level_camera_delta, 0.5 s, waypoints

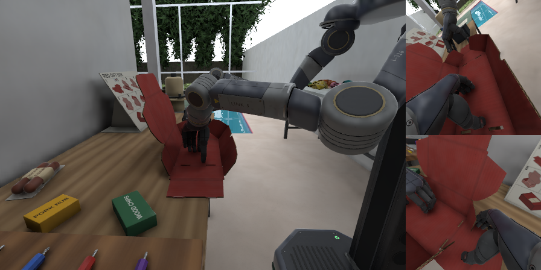R -21 237 837, 15 90 -40, -98 7 -19, 71, tips 15 4 124, 21 91 125, 4 89 125, -12 90 122, -28 92 108. L -12 266 612, 0 100 -2, 22 -1 -97, 70, tips 15 -4 125, 21 -90 125, 4 -88 125, -12 -90 122, -28 -92 108. Base. Camera 1064, 0 32 95, 100 1 0

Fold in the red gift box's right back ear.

R499495446499473501499t500500500i500496500m500500500r500500500l500499501 L500508499498500499505t500499500i499500500m499491501r500500500l500500500 B501500500
